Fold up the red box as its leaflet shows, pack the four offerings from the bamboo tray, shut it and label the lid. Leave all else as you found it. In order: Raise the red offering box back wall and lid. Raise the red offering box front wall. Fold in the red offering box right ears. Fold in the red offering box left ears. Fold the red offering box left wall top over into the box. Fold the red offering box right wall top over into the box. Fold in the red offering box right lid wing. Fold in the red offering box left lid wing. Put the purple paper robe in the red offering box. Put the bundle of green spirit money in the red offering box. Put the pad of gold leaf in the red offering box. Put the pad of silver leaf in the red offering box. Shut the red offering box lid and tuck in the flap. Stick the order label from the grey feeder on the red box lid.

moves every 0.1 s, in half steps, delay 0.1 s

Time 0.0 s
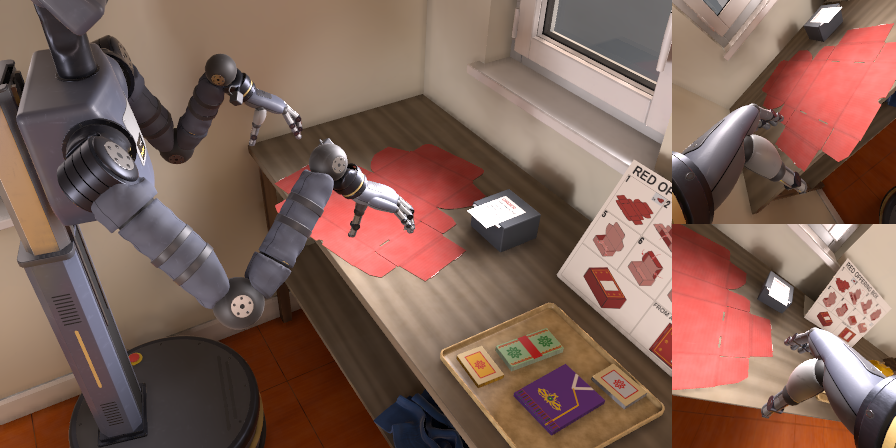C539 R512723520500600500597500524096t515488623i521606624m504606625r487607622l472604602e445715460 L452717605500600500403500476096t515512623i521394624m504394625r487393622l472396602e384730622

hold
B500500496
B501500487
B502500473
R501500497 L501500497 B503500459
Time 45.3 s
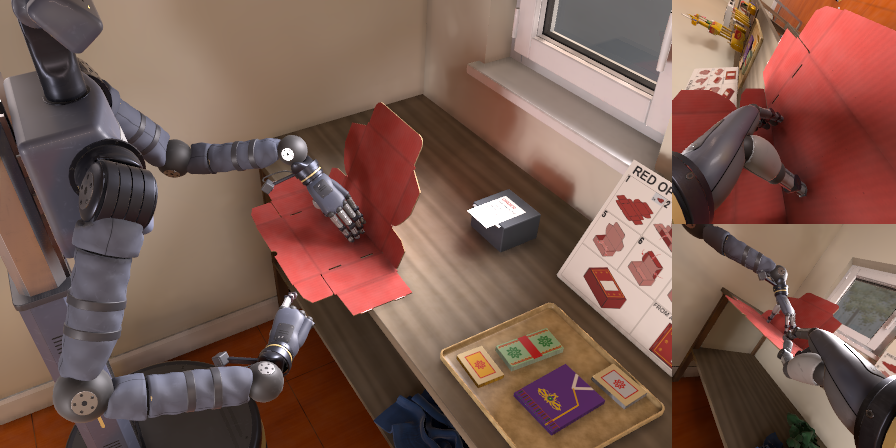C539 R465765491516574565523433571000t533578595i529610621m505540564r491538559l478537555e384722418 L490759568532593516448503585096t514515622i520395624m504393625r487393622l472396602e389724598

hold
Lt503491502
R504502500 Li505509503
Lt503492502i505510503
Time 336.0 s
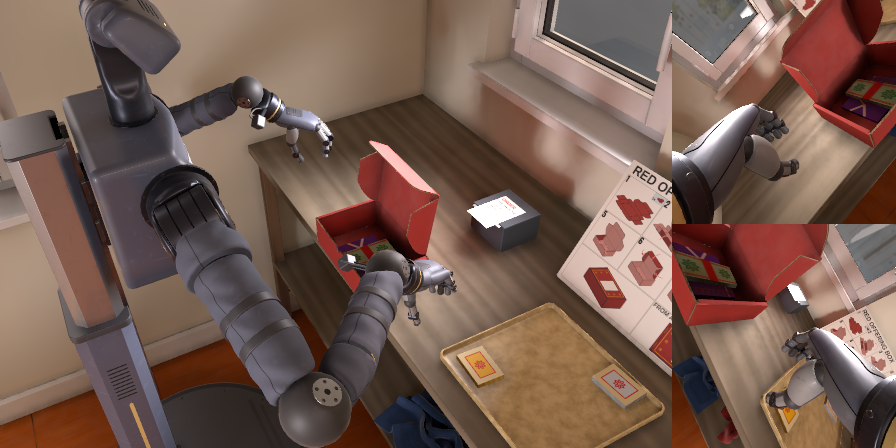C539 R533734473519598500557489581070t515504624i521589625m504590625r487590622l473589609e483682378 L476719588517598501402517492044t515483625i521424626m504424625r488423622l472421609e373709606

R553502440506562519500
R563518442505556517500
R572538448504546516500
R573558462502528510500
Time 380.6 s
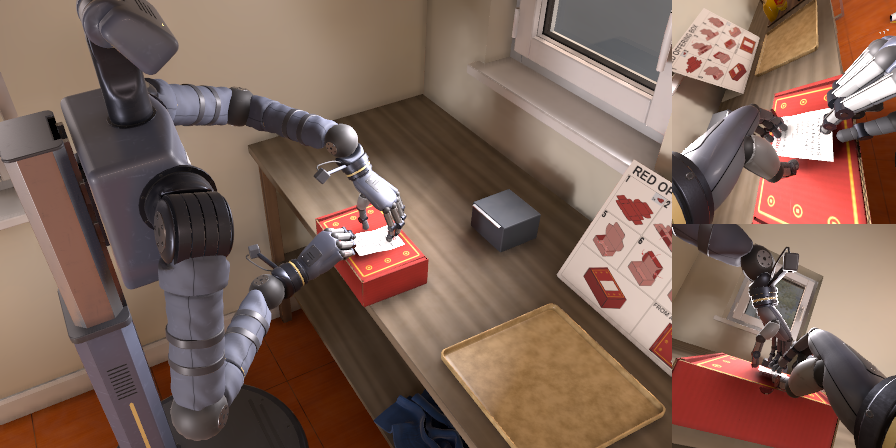C539 R495738526565546561550414511005t516532625i516561625m507544574r490540566l479539560e431734417 L512740539498600502419498558049t515483624i521417625m504422625r488423622l472422609e432693603

R507502501 Li500501501m500495503
Li500502501
Li500503500
R502502499 Li500503500
R483502483 Li500504499m499494502
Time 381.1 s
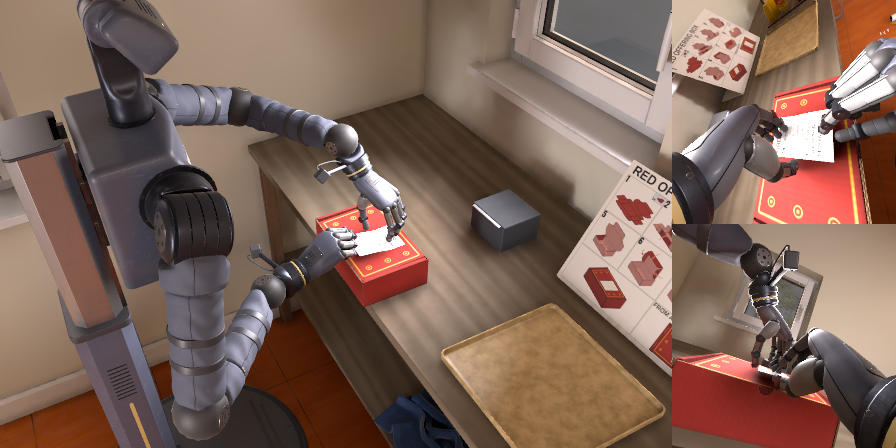C539 R496738526565546561550414511005t516532625i516561625m507544574r490540566l479539560e431734417 L512740539498600501419498558047t515483624i521418626m504424626r488423622l472422609e432693603

R456500460 Li500505499
R455516447 Li500506499
R470542447 Li500506500
R497554467
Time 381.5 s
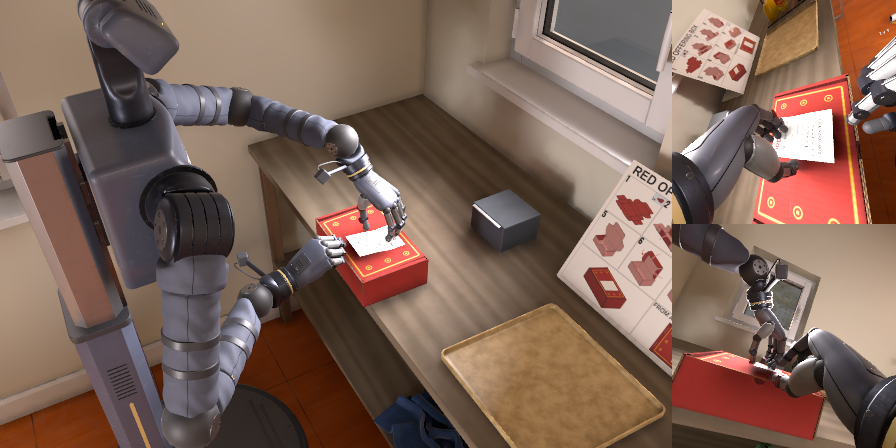C539 R489739519565546561550414511005t516532625i516561625m507544574r490540566l479539560e428731409 L512740539498600502419498558046t515483624i521422625m504424625r488423622l472422609e433693603

R517550489 Lm500494503
R520534503
hold
R503504501
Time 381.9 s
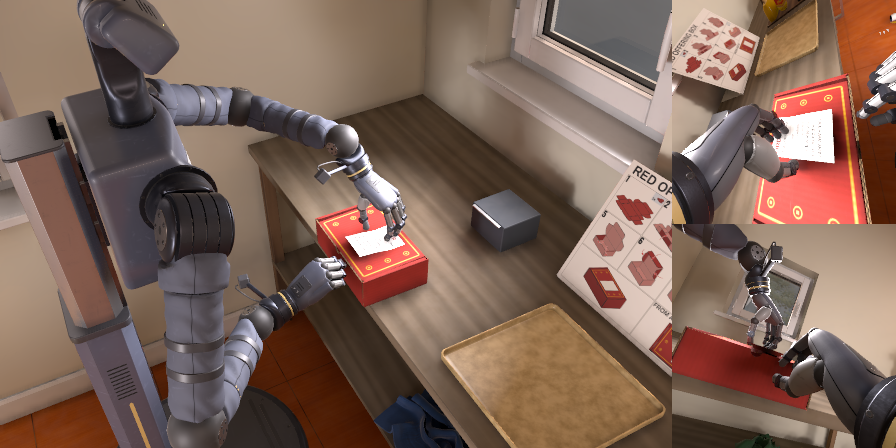C539 R490748514565545561550414511005t516532625i516561625m507544574r490540566l479539560e432730406 L512740539498600502419497558044t515483624i521424625m504424625r488423622l472422609e433693603

Lm500493503
R503502501
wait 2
R501502504
hold
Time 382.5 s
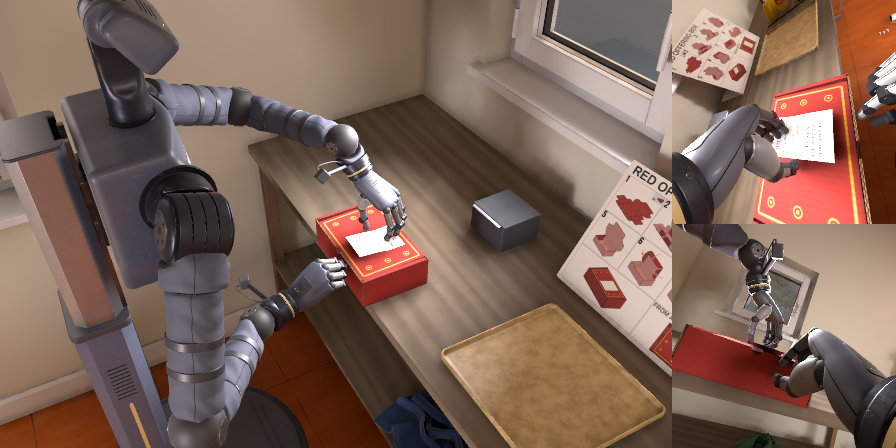C539 R490749514565546561550414511005t516532625i516561625m507544574r490540566l479539560e432730406 L512740539498600502419498558044t515483624i521424625m504424625r488423622l472422609e433693603

hold
hold
L491522504
L477518496i500501501m501493504
L462516487
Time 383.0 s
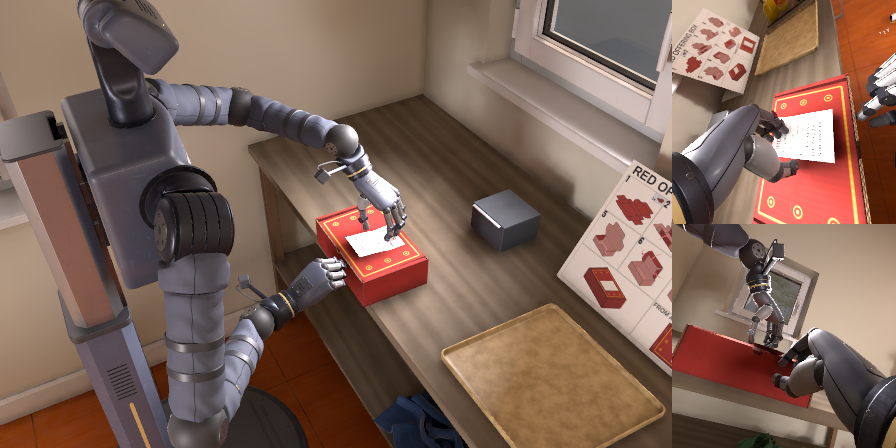C539 R490749515565546561550414511005t516532625i516561625m507544574r490540566l479539560e432730406 L512740539498600502419497558045t515483624i521424625m504423625r488423622l472422609e432693603

R500500500 L453514480
L451514479i500499499m502498502
L453512480m502501501
L453512480m502503500
